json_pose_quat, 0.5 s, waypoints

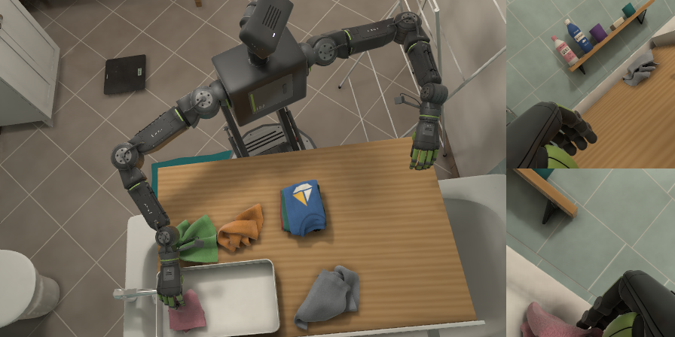R 575 -568 927, 55 -20 -81, 76 -28 59, 2, tips 8 35 123, 21 49 125, 1 54 128, -13 46 121, -28 49 109. L 498 328 985, 34 -27 -90, -72 54 -44, 45, tips 15 -17 124, 21 -77 125, 4 -77 125, -12 -77 122, -27 -79 110. Base. Camera 805 -252 2248, -38 6 -92, 41 90 -11
{"right": {"position": [0.575, -0.568, 0.927], "rotation": [0.253, 0.780, 0.544, 0.177], "gripper": 0.002, "thumb": [0.008, 0.035, 0.123], "index": [0.021, 0.049, 0.125], "middle": [0.001, 0.054, 0.128], "ring": [-0.013, 0.046, 0.121], "little": [-0.028, 0.049, 0.109]}, "left": {"position": [0.498, 0.328, 0.985], "rotation": [0.096, -0.433, 0.873, -0.201], "gripper": 0.045, "thumb": [0.015, -0.017, 0.124], "index": [0.021, -0.077, 0.125], "middle": [0.004, -0.077, 0.125], "ring": [-0.012, -0.077, 0.122], "little": [-0.027, -0.079, 0.110]}, "base": [0.000, 0.000, 0.000]}

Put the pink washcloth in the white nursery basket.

{"right": {"position": [0.554, -0.560, 0.899], "rotation": [0.238, 0.782, 0.551, 0.167], "gripper": 0.000, "thumb": [0.019, 0.073, 0.104], "index": [0.018, 0.026, 0.114], "middle": [0.005, 0.037, 0.118], "ring": [-0.012, 0.042, 0.119], "little": [-0.027, 0.049, 0.109]}, "left": {"position": [0.499, 0.328, 0.985], "rotation": [0.098, -0.439, 0.870, -0.201], "thumb": [0.015, -0.016, 0.124], "index": [0.021, -0.078, 0.126], "middle": [0.004, -0.077, 0.124], "ring": [-0.013, -0.078, 0.121]}, "base": [0.000, 0.000, 0.001]}
